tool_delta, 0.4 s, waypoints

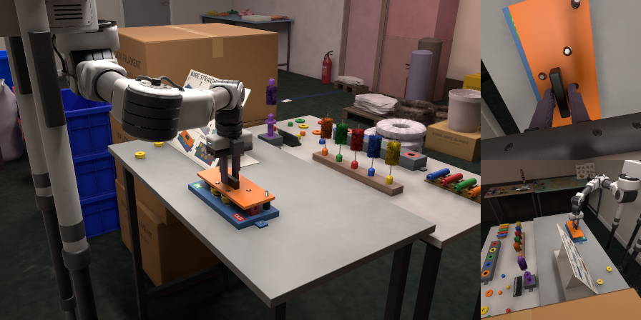R -27 477 1046, 0 100 0, 84 0 54, 22. Base. Camera 550, 0 38 93, 100 0 0

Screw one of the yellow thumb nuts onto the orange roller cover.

R537501457500500483526
